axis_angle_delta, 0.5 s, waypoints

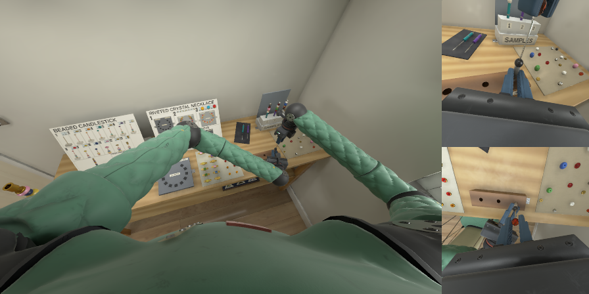R 614 -357 181, 0 0 -100, 53 -85 0, 15. L 604 -355 73, 92 -20 -33, -21 -98 0, 10. Base. Camera 133 -10 847, 56 -2 -83, -4 -100 0

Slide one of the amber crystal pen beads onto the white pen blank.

right position: -0.1 0.0 -1.0; rotation: -0.75 0.49 -0.45 0.2; gripper: 1.1
left position: 0.0 0.0 -0.3; rotation: 0.21 0.98 0.00 0.7; gripper: 0.0
base: 0.0 0.0 0.0
